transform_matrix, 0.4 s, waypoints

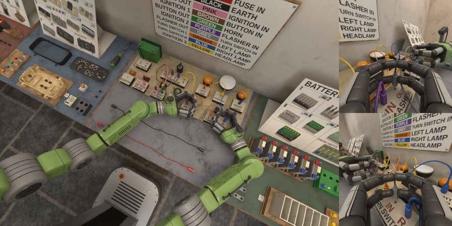R 687 -291 87, 66 74 -11, 75 -67 0, 0, tips 18 -7 131, 18 5 131, -18 11 130, -18 -12 130. L 682 -176 87, 59 -81 -3, -81 -59 0, 0, tips 18 7 132, 18 -4 131, -18 -11 131, -18 11 130. Base. Camera 361 -210 790, 29 16 -94, 46 -89 -1
right matrix: 0.073 0.747 0.661 0.687 0.086 -0.665 0.742 -0.291 0.994 0.003 -0.113 0.087; gripper: 0.000; thumb: 0.018 -0.007 0.131; index: 0.018 0.005 0.131; middle: -0.018 0.011 0.130; ring: -0.018 -0.012 0.130
left matrix: 0.016 -0.808 0.589 0.682 -0.025 -0.589 -0.808 -0.176 1.000 -0.002 -0.030 0.087; gripper: 0.000; thumb: 0.018 0.007 0.132; index: 0.018 -0.004 0.131; middle: -0.018 -0.011 0.131; ring: -0.018 0.011 0.130
base: 0.000 0.000 0.000

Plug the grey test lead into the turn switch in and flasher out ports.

right matrix: 0.074 0.746 0.661 0.686 0.086 -0.666 0.741 -0.291 0.994 0.001 -0.113 0.079; thumb: 0.018 0.010 0.118; index: 0.018 -0.021 0.109; middle: -0.018 -0.013 0.112; ring: -0.018 0.012 0.113
left matrix: 0.016 -0.808 0.589 0.682 -0.026 -0.589 -0.808 -0.175 1.000 -0.002 -0.031 0.080; thumb: 0.018 -0.011 0.118; index: 0.018 0.022 0.109; middle: -0.018 0.014 0.112; ring: -0.018 -0.013 0.113
